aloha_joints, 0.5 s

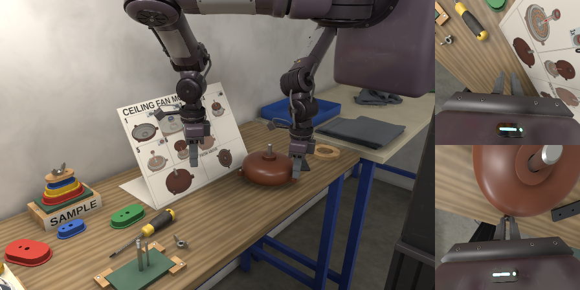R joints 76 18 -126 107 -54 -24 -30, 289 -64 52, 0 0 -100, 43 -90 0, 8. L joints 91 41 -122 99 -58 -4 20, 453 208 132, 0 -1 -100, 81 -59 1, 13. Torso joints 923. Base. Camera -215 796 577, 64 -65 -41, -71 -70 1
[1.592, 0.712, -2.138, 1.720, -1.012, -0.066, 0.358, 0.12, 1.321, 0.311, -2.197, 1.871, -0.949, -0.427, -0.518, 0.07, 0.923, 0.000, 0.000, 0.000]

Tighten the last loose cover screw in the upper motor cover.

[1.590, 0.712, -2.138, 1.720, -1.010, -0.068, 0.357, 0.12, 1.187, 0.382, -2.038, 1.850, -1.058, -0.508, 0.222, 0.16, 0.924, 0.000, 0.000, 0.000]
